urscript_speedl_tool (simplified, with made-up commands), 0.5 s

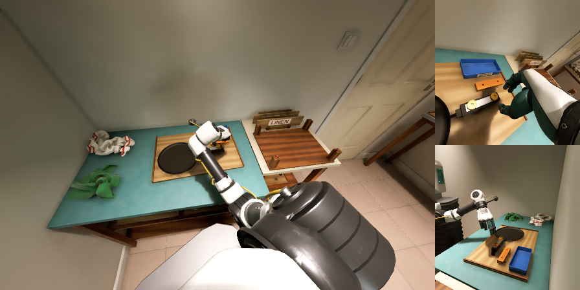R 7 553 536, -5 98 18, 57 -12 81, 35, tips 15 22 124, 24 72 125, 6 72 125, -10 40 66, -21 39 60. Base. Head -38 47. Camera 1493, 1 74 67, 100 -1 0

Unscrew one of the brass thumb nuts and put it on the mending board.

speedl(in_tool([0.012, 0.008, 0.036, 0.13, -0.21, 0.63]), a=5)
rq_move(161)
set_thumb([0.000, 0.000, 0.000])
set_index([0.000, 0.000, 0.000])
set_middle([0.000, 0.000, 0.000])
set_ring([0.000, 0.000, 0.000])
set_little([0.000, 0.000, 0.000])
set_base([0.000, 0.000, 0.000])
set_head([0.00, 0.00])
